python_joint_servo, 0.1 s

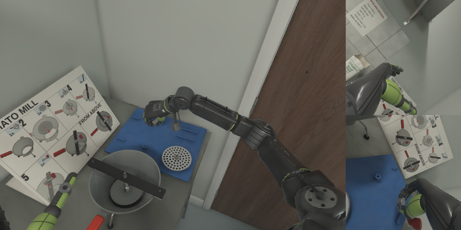R joints 58 53 -42 81 59 -66 -19, 616 -393 70, 18 -29 -94, 87 50 1, 13, tips 16 31 124, 23 59 125, 5 59 125, -10 41 57, -22 41 51. L joints 58 30 -30 135 9 -78 131, 497 96 413, 64 -76 12, -75 -65 -10, 96, tips 15 12 123, 21 -106 124, 4 -106 125, -13 -107 122, -28 -104 102. Torso joints 428. Camera 239 135 727, 35 -64 -68, -84 -54 7
right.servo_j([1.011, 0.925, -0.738, 1.418, 1.031, -1.143, -0.328])
right.gripper.move(0.013)
right.move_thumb(0.016, 0.031, 0.124)
right.move_index(0.023, 0.059, 0.125)
right.move_middle(0.005, 0.059, 0.125)
right.move_ring(-0.010, 0.041, 0.057)
right.move_little(-0.022, 0.041, 0.051)
left.servo_j([1.015, 0.521, -0.522, 2.356, 0.162, -1.356, 2.295])
left.gripper.move(0.096)
left.move_thumb(0.015, 0.012, 0.123)
left.move_index(0.021, -0.106, 0.124)
left.move_middle(0.004, -0.106, 0.125)
left.move_ring(-0.013, -0.107, 0.122)
left.move_little(-0.028, -0.104, 0.102)
torso.move(0.428)

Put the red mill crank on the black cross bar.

right.servo_j([1.056, 0.921, -0.736, 1.467, 1.019, -1.214, -0.287])
right.gripper.move(0.000)
right.move_thumb(0.017, 0.050, 0.118)
right.move_index(0.022, 0.050, 0.122)
right.move_middle(0.005, 0.047, 0.120)
right.move_ring(-0.010, 0.042, 0.056)
right.move_little(-0.021, 0.041, 0.052)
left.servo_j([1.015, 0.522, -0.521, 2.357, 0.163, -1.356, 2.295])
